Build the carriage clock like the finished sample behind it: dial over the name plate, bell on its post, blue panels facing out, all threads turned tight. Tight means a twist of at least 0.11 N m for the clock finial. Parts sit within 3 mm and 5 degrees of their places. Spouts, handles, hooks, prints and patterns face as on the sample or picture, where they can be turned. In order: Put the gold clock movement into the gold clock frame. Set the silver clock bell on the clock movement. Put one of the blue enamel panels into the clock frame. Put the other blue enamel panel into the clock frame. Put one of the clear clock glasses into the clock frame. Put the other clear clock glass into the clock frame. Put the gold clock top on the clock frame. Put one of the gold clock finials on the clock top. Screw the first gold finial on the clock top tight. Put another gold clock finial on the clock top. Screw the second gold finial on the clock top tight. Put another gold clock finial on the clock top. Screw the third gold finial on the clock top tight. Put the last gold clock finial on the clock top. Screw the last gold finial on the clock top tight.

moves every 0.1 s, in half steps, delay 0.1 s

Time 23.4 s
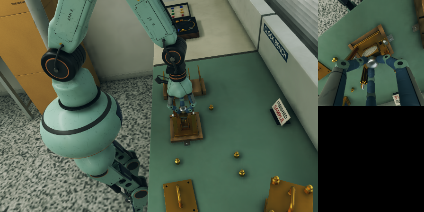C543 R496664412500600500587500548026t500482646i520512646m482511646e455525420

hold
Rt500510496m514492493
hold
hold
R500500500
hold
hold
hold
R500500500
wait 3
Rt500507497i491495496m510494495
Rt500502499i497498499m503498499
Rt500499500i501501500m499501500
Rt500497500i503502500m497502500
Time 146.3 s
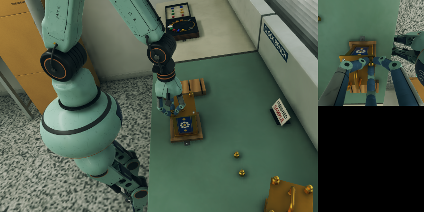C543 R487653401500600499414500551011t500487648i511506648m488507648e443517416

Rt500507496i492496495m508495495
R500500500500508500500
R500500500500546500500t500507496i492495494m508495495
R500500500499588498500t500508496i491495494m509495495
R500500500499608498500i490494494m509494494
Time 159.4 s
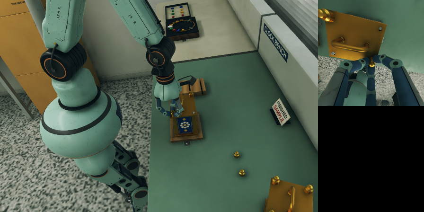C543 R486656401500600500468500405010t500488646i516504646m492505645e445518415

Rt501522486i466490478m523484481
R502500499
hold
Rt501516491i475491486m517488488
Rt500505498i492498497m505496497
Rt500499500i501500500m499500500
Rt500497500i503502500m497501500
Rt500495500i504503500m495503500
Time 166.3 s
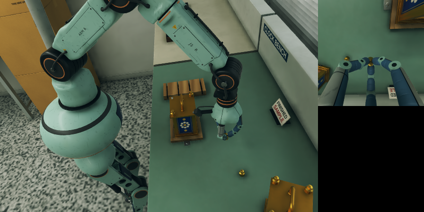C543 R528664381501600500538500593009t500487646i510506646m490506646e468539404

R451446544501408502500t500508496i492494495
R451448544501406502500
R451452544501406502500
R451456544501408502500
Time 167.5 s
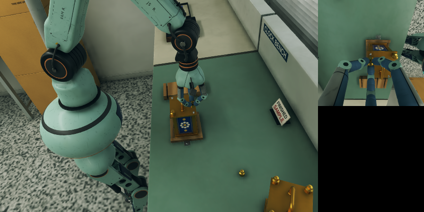C543 R506646401500600500412500548009t500487646i510506646m490506646e449520416

R500500500
R500500500500500500500
hold
hold
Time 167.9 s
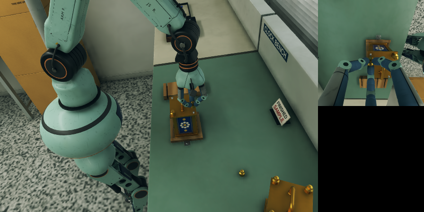C543 R506647401500600500412500548008t500487646i510506646m490505646e449521416

R498512501
R498522501
R498526501i493493495
R500522500
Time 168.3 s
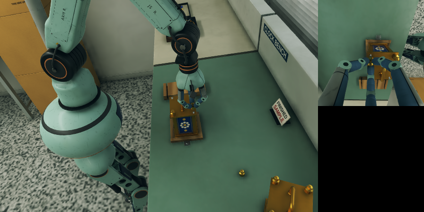C543 R506650401500600500412500548008t500487646i510506646m490505646e451522415

R500516500
R500508500
R499504498
R500504496i493494496m507493496
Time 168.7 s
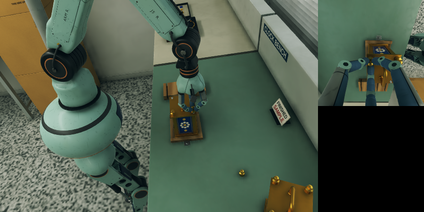C543 R506653401500600500412500548008t500487646i511505646m490505646e452523415

R501504497
R500504500
hold
R500502500
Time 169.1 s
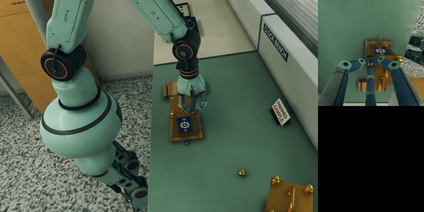C543 R506653401500600500412500548008t500486646i510505645m489505646e453523415

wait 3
R500502500498544501500t500512494i490492494m511491493
R500502500498586501500t500513493i489492493m512491492
R500502500499602498500m513490492
R500502500499606498500
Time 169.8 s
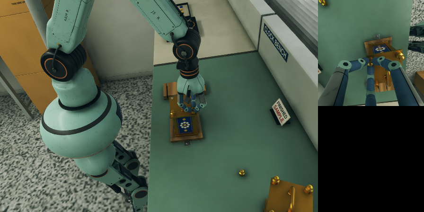C543 R506653401500600500438500579008t500487646i510505645m489505646e453523415

R500502500500606500500
R499502498500606500500
R499502498500606500500
R497502499498606501500
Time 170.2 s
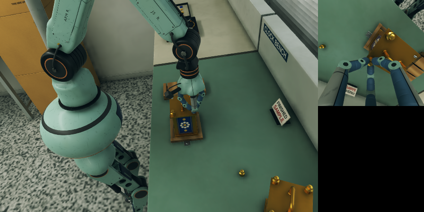C543 R506653401501600500512500599008t500487646i510505645m490505646e453523415

R497502499498606501500
R497502499500604500500
R496502498500608500500
R496502498500608500500
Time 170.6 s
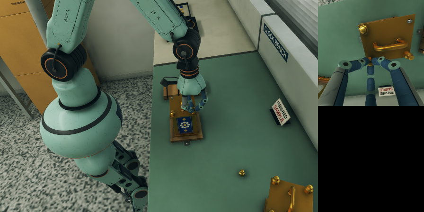C543 R506653401501600500578499562008t500487645i510505645m490505646e453523415

R496502500500606500500t500513493i491492494m512488491
R496502500501606502500
R496502500499606503500
R496504500499606503500
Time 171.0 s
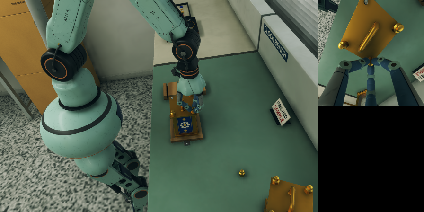C543 R506653401501600500599499488007t500488645i509505645m490506646e453523415

R496504500500606500500
R496502500500606500500
R495504503499606503500
R495504503499606503500
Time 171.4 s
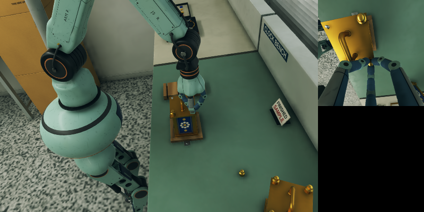C543 R506653401501600500563499422007t500488645i510504645m490506646e453523415

R497504502500606500500
R497504502500606500500i491493495m511487491
R497504502501606502500
R498504504501608502500
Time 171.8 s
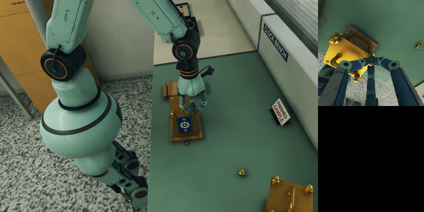C543 R506653400501600500489500401007t500488645i510504645m490506646e453523415

R498504504500606500500
R498504504500606500500
R498504504501606502500
R499504503501606502500
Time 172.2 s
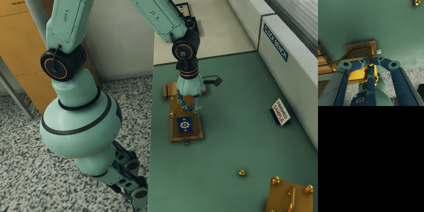C543 R506653401501600500422500438007t500487645i510504645m490505646e453523415

R499504503500604500500i491495495
R499504503500598500500
R498504501500564500500
R498504501500524500500
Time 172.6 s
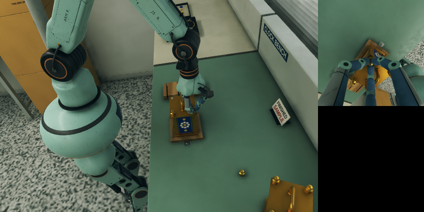C543 R506653401500600500400500505007t500487646i510504645m490505645e453523415

hold
hold
R500500500t500510495i494496497m508492495
R500496500t500503498i498499499m503497498
R499494503t500499500i501500500m499501500
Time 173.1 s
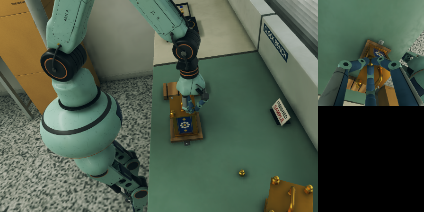C543 R506653401500600500400500509007t500487646i510505645m490504645e453523415

R501494502500492500500t500497500i502501500m498502500
R500494500500452500500
R500496500502410499500
R500498500503392501500i502501500m498501500
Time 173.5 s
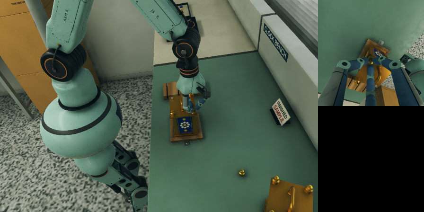C543 R506652401500600500401500486012t500484646i512506645m488505645e452523415

R500500500501386502500i502502500m498502500
R500500500500386500500t500499501i503502501m497503501
R500500500500388500500i502502501
R499500498500386500500
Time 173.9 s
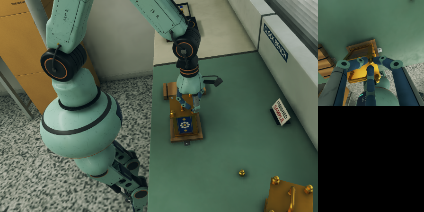C543 R506652401500600500445500417017t500483646i514507646m486507646e452523415

R500500500502386499500
R500500500503386501500
R500500500501388502500i501501500
R500500500500388500500
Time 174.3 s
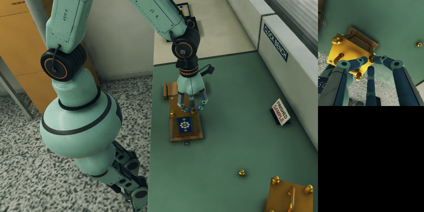C543 R506652401500600500525500403018t500483647i515508646m485508646e452523415

R500500500502384499500
R500500500500386500500
R500500500500386500500
R500500500501388502500
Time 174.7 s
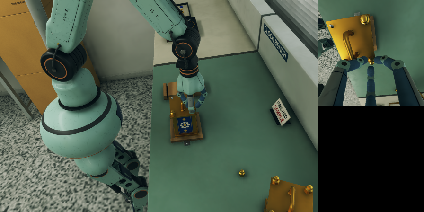C543 R506652401500600500589500455019t500482647i516509646m485508646e452523415

R500500500501386502500
R500500500502388499500
R500500500502388499500
R500500500500388500500
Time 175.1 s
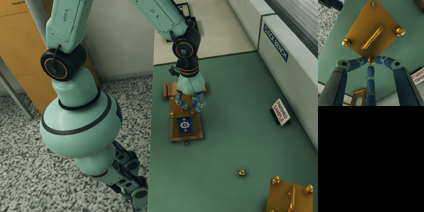C543 R506652401500600501593500537019t500482647i516509646m485508646e452523415

R500500500500388500500
R500500500500386500500
R500500500500386500500
R500500500500386500500
